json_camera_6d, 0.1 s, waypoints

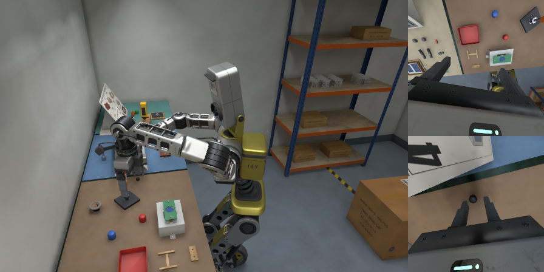R -373 217 1533, -1 87 49, 98 -9 19, 35. L -248 157 922, -2 87 49, 13 -49 86, 110. Base. Camera 991, 2 -87 -49
{"right": {"position": [-0.373, 0.217, 1.533], "rotation": [-0.209, -0.482, 0.851, 0.978, -0.093, 0.188], "gripper": 0.035}, "left": {"position": [-0.248, 0.157, 0.922], "rotation": [-0.991, -0.080, 0.110, 0.135, -0.486, 0.864], "gripper": 0.110}, "base": [0.000, 0.000, 0.000]}

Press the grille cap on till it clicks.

{"right": {"position": [-0.375, 0.220, 1.535], "rotation": [-0.208, -0.479, 0.853, 0.978, -0.091, 0.188], "gripper": 0.035}, "left": {"position": [-0.248, 0.157, 0.922], "rotation": [-0.991, -0.080, 0.110, 0.135, -0.486, 0.864], "gripper": 0.110}, "base": [0.000, 0.000, 0.000]}
